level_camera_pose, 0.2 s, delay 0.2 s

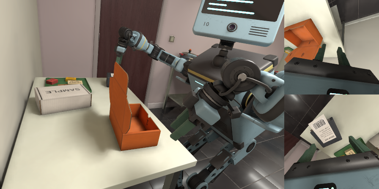R -125 266 1121, -13 99 1, -4 0 -100, 107. L 133 248 379, -44 89 14, -16 7 -98, 38. Base. Camera 1253, 6 38 92, 99 -16 0
R469567530487599501496500400107 L533562345456589514484507402038 B500500500

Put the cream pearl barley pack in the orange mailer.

B507457539
